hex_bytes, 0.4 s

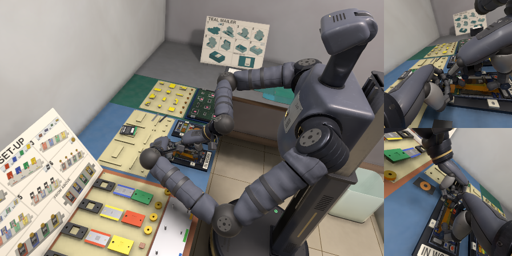R 62 767 728, -5 100 1, -96 -5 26, 28, tips 18 18 109, 16 78 109, 6 45 62, -10 42 56, -22 42 51. L -5 780 748, 39 86 33, 21 26 -94, 0, tips 19 -41 105, 20 -52 108, 7 -44 68, -10 -41 60, -22 -40 55. Base. Camera 790, 7 65 76, 99 -10 0

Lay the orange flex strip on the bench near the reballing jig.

8327DD7AB800800800DEB7EA7AA8267F485183E8008008007F68167F37F980B7F1800800800800800800FFF800800800800800800800800800800800800800800800800800800
